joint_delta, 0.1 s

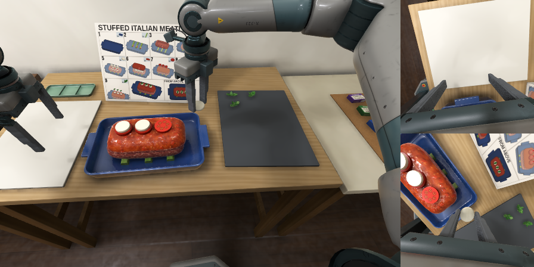R joints 102 24 -99 97 -80 85 31, 607 -75 137, 0 -1 -100, 65 -76 1, 44. L joints 104 59 -107 100 -84 84 -55, 595 402 97, 0 0 -100, 100 -8 0, 128. Torso joints 688. Base. Head -9 49. Camera 133 -10 549, 64 -10 -76, -15 -99 0

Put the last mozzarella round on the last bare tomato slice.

R505430514504512498573499 B500500500
